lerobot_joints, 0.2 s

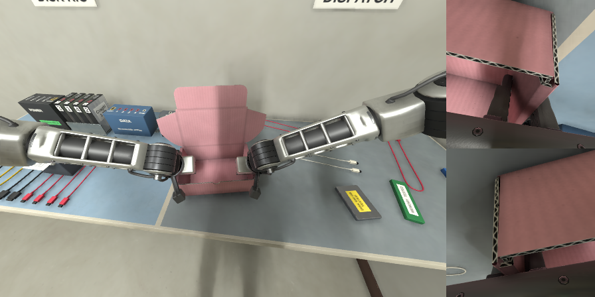R joints 95 25 -126 108 -130 55 -82, 468 -92 23, 45 4 -89, -8 100 1, 9. L joints 85 39 -113 117 -139 69 -81, 453 136 45, 51 2 -86, -8 100 -3, 22. Torso joints 456. Base. Head 0 45. Camera 120 -1 482, 71 0 -70, 0 -100 0
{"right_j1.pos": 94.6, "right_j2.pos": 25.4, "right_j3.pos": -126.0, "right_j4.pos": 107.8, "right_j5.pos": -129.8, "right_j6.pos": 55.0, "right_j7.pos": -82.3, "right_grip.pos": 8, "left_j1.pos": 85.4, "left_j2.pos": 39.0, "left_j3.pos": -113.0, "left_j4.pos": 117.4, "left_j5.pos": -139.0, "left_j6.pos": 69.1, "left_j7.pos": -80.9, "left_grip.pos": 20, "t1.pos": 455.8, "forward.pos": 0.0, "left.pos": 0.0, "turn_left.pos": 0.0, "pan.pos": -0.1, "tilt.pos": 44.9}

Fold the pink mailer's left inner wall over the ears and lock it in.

{"right_j1.pos": 93.8, "right_j2.pos": 25.8, "right_j3.pos": -126.3, "right_j4.pos": 107.8, "right_j5.pos": -131.7, "right_j6.pos": 54.6, "right_j7.pos": -81.1, "right_grip.pos": 0, "left_j1.pos": 86.1, "left_j2.pos": 39.2, "left_j3.pos": -113.1, "left_j4.pos": 117.1, "left_j5.pos": -137.4, "left_j6.pos": 70.0, "left_j7.pos": -82.3, "left_grip.pos": 12, "t1.pos": 455.4, "forward.pos": -0.1, "left.pos": 0.1, "turn_left.pos": 0.0, "pan.pos": -0.2, "tilt.pos": 44.8}
